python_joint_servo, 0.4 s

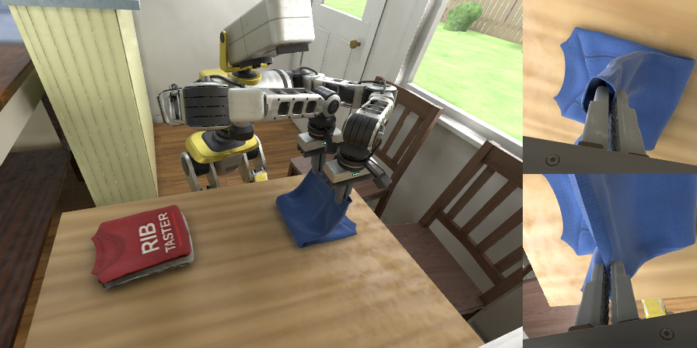R joints 116 9 -98 102 -69 74 -76, 354 67 923, 7 14 -99, -24 -96 -15, 5. L joints 101 13 -88 78 97 -103 -129, 472 42 923, 0 12 -99, -25 -96 -12, 5. Torso joints 282. Base. Camera 748 -438 1395, -61 47 -64, 55 83 9
right.servo_j([2.027, 0.151, -1.712, 1.776, -1.211, 1.283, -1.320])
right.gripper.move(0.005)
left.servo_j([1.767, 0.225, -1.535, 1.367, 1.694, -1.800, -2.245])
left.gripper.move(0.005)
torso.move(0.282)
base.move(0.000, 0.000, 0.000)

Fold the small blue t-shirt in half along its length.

right.servo_j([2.073, 0.327, -1.672, 1.925, -1.173, 1.314, -1.331])
right.gripper.move(0.007)
left.servo_j([1.855, 0.084, -1.577, 1.264, 1.789, -1.796, -2.207])
left.gripper.move(0.007)
torso.move(0.284)
